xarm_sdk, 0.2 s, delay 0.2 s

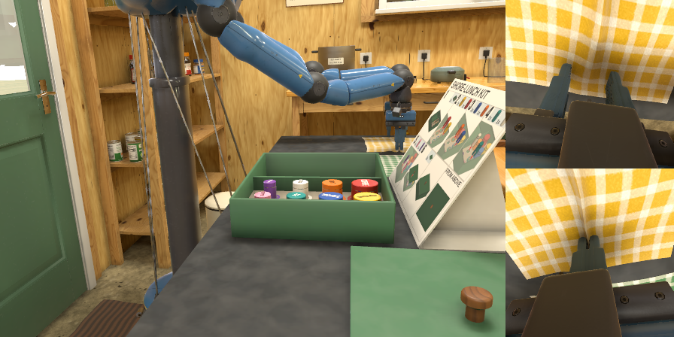R 660 -28 13, 0 0 -100, 97 -24 0, 2. L 700 139 23, -1 0 -100, -97 24 1, 46. Base. Camera 211 -1473 357, -4 96 -27, 100 3 -5
right.set_servo_cartesian([659.9, -27.9, 13.1, 179.9, -0.1, 75.9])
right.set_gripper_position(19)
left.set_servo_cartesian([699.8, 138.9, 22.8, 179.7, -0.2, -104.1])
left.set_gripper_position(417)
base.move(0.0, 0.0, 0.0)

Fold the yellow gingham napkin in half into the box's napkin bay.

right.set_servo_cartesian([660.6, -28.9, 8.7, 180.0, -0.1, 76.0])
right.set_gripper_position(41)
left.set_servo_cartesian([699.7, 139.1, 10.3, 179.6, -0.2, -104.1])
base.move(-0.1, -0.2, 0.0)
